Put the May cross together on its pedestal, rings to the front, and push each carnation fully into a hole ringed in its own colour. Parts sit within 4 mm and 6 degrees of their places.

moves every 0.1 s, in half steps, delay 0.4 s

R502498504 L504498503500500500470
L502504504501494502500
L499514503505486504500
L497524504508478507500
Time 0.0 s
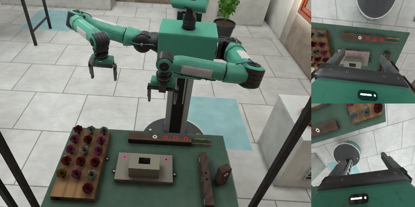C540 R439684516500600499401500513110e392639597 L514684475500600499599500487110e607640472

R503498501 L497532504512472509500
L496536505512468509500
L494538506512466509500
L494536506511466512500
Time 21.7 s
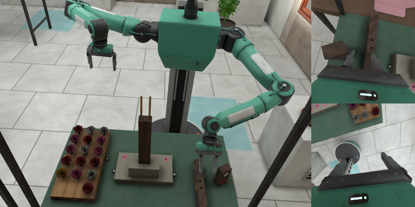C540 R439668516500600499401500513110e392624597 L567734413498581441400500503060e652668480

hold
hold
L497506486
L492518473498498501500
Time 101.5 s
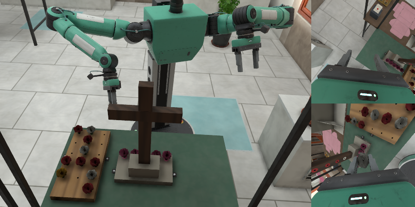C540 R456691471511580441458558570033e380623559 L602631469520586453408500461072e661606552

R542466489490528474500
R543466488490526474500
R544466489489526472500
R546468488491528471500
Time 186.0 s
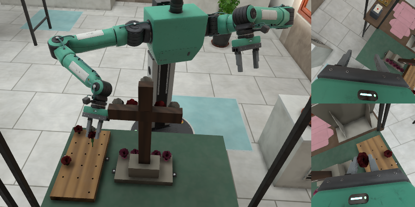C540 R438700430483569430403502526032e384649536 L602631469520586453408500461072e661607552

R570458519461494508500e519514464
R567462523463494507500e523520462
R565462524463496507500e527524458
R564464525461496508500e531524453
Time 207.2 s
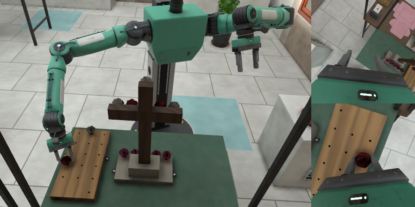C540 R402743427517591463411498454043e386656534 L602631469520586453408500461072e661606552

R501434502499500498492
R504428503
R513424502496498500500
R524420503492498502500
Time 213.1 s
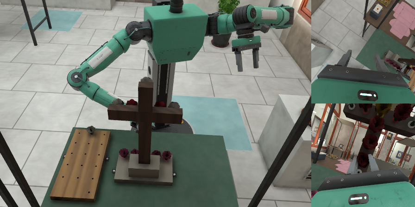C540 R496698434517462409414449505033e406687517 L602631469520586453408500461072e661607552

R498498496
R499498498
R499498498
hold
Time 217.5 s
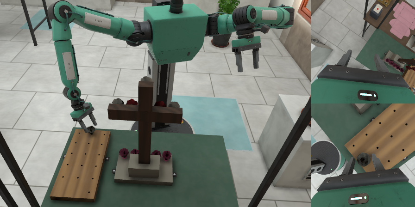C540 R422737477535591477447498415053e397604532 L602631469520586453408500461072e661607552

R501508502
R501518502
R501522502
R501520502
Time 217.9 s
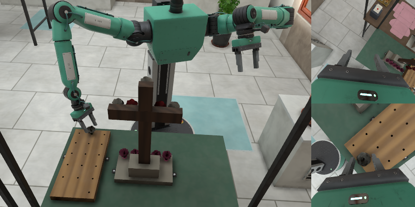C540 R422737477534591476447498415053e397604532 L602631469520586453408500461072e661607552

R501510502
hold
hold
R502498504500500500473
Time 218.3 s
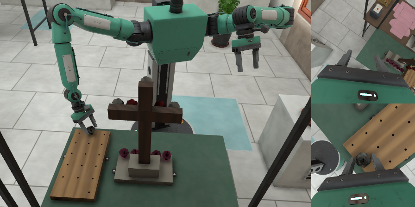C540 R422741477534591476447498415053e396607531 L602631469520586453408500461072e661607552

hold
hold
hold
R502486504
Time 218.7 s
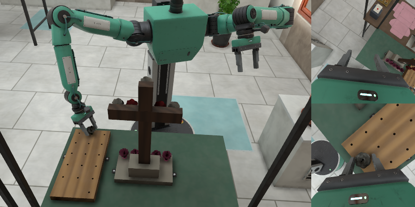C540 R422742477534591476447498415053e395609531 L602631469520586453408500461072e661607552

R502464504
R505442504498500501500
R513430507495500503493
R534438516487496505500
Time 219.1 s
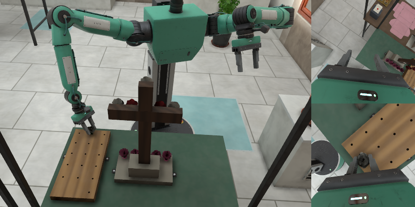C540 R422742477534591476447498415033e395609530 L602631469520586453408500461072e661607552

R557454526476492506500
R573472529471492509500
R578482526466492509500
R576488518465490510500
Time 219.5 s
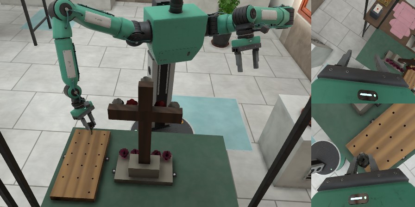C540 R423733477533591475447496415033e398600534 L602631469520586453408500461072e661607552

R573490508465490510500
R568488499466490512500
R566488496465490510500
R564486492463490511500
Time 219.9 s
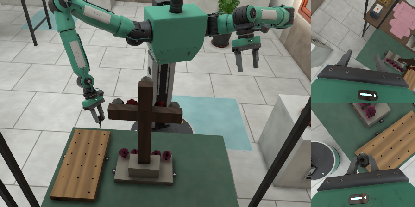C540 R437726482530586459452477415033e394598544 L602631469520586453408500461072e661606552

R563486491463492511500
R560486490465492510500
R560486488465490510500
R561486487465490510500
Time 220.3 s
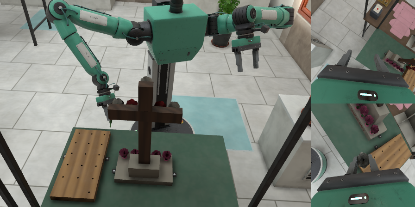C540 R451724482527576441461452421033e387610547 L602631469520586453408500461072e661607552

R560486485466490512500
R560486485466490512500
R559484483463490511500
R558484482463492511500
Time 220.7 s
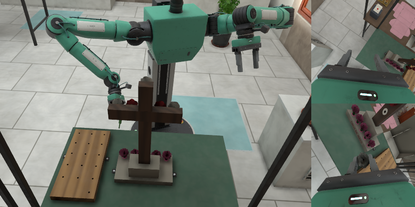C540 R464721479526561425471431434033e382629544 L602631469520586453408500461072e661607552

R556484478465492510500
R555484475465490510500
R553484471465490510500
R549484464465490510500
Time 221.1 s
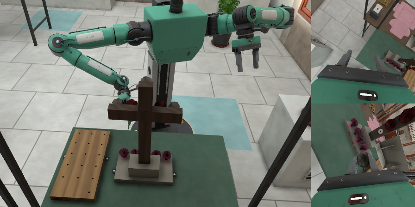C540 R477719476528543414482414451033e381654544 L602631469520586453408500461072e661607552

R542486452466490512500
R534486438469490510500
R526488427473492508500
R517490422481494506500
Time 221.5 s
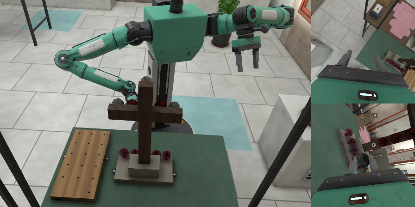C540 R488716470531522408491404474033e386677544 L602631469520586453408500461072e661607552

R508494427489496504500
R502494437
R499496448498500501500
R500496466
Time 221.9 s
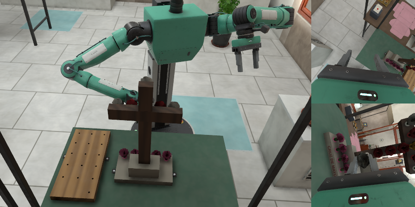C540 R496714457536504407500400496033e392690542 L602631469520586453408500461072e661607552

R501498486
hold
hold
hold
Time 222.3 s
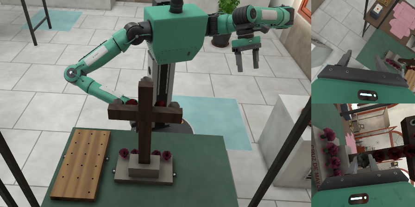C540 R497713443538500407502400501033e396694538 L602631469520586453408500461072e661606552

R499498503
R500498500
R500498496
R500498491
R500498487
R500498484
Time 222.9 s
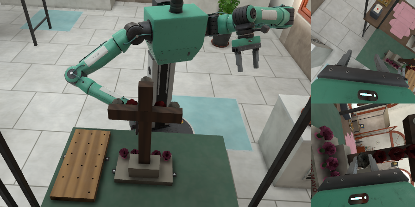C540 R497713441538500407502400501033e397694537 L602631469520586453408500461072e661606552

R500496484
R499496482
R498498476
R498498476500502500500
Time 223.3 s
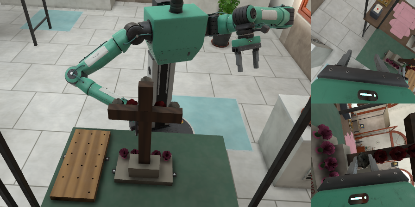C540 R496713439538500407502400501033e398695537 L602631469520586453408500461072e661606552

hold
hold
hold
hold
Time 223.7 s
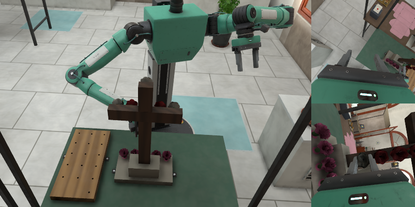C540 R496713437538500408502400501033e398695536 L602631470520586453408500461072e661607552

R499498478
R499498469
R498498462
R496498463
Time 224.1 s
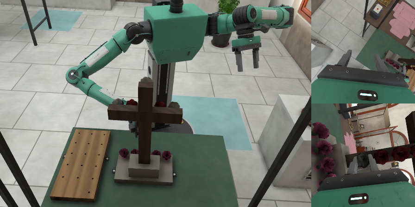C540 R496713436538500407502400501033e399695536 L602631469520586453408500461072e661607552

R496498472
R497498481
R496498489
R496498497
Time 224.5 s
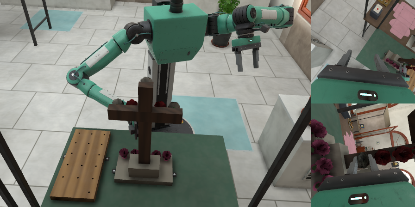C540 R496713433538500408502400501033e400696534 L602631469520586453408500461072e661607552

R497498499
hold
hold
hold
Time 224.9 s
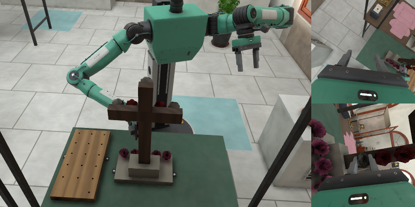C540 R497713432538500408502400501033e400696534 L602631469520586453408500461072e661607552

R497498499500502500511
hold
hold
hold
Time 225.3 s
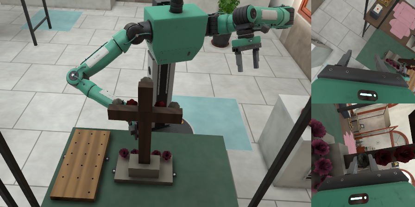C540 R497713432538500408502400501033e400696534 L602631469520586453408500461072e661607552

R502496508
R503498530
R505496559
R504488587e476478522
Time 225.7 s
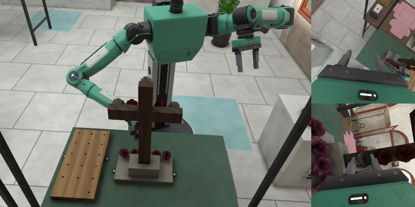C540 R496713432537500407502400501044e400696534 L602631469520586453408500461072e661607552

R507478604500500500536
R507466608
R507460604
R506460586
